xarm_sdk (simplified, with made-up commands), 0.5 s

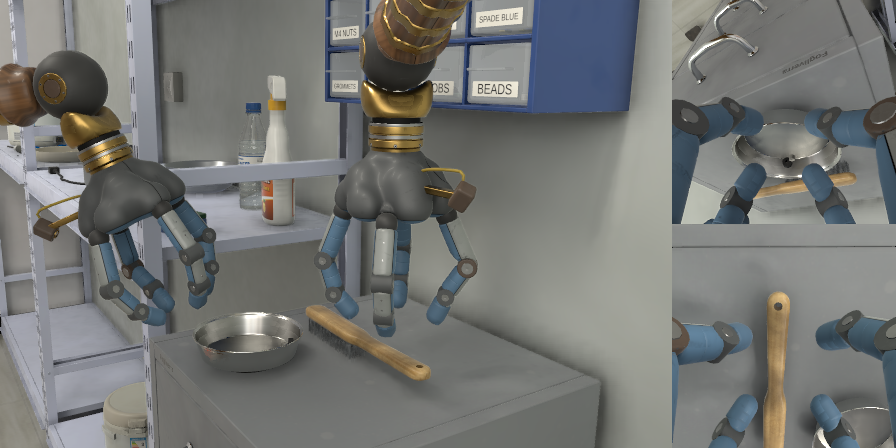R 675 -22 99, 1 0 -100, -74 67 -1, 77, tips 0 -48 178, 49 0 179, 0 48 179, -48 0 179. L 482 166 85, 36 -22 -91, -25 91 -32, 54, tips 0 37 179, 37 0 179, 0 -36 179, -37 0 179. Camera 253 -629 350, 48 85 -21, 87 -49 1
right.set_servo_cartesian([674.5, -22.0, 98.8, -179.7, 0.3, -132.2])
right.set_gripper_position(336)
right.move_thumb(0.0, -48.5, 178.4)
right.move_index(48.6, -0.2, 178.5)
right.move_middle(-0.1, 48.4, 179.1)
right.move_ring(-48.2, 0.0, 179.0)
left.set_servo_cartesian([482.2, 165.5, 85.4, -160.8, 15.6, -159.1])
left.set_gripper_position(234)
left.move_thumb(0.0, 36.8, 178.6)
left.move_index(36.8, 0.1, 178.9)
left.move_middle(0.0, -36.5, 178.7)
left.move_ring(-36.8, -0.2, 178.6)

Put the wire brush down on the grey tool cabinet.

right.set_servo_cartesian([667.8, -22.7, 120.8, -179.8, 0.1, -132.2])
right.set_gripper_position(337)
right.move_thumb(0.0, -48.6, 178.3)
right.move_index(48.8, -0.3, 178.5)
right.move_middle(-0.2, 48.5, 179.1)
right.move_ring(-48.9, 0.5, 178.7)
left.set_servo_cartesian([470.5, 171.4, 103.8, -160.8, 15.5, -159.1])
left.set_gripper_position(236)
left.move_thumb(0.0, 36.9, 178.6)
left.move_index(37.4, 0.2, 179.0)
left.move_middle(-0.4, -36.5, 179.3)
left.move_ring(-37.2, -0.4, 179.3)
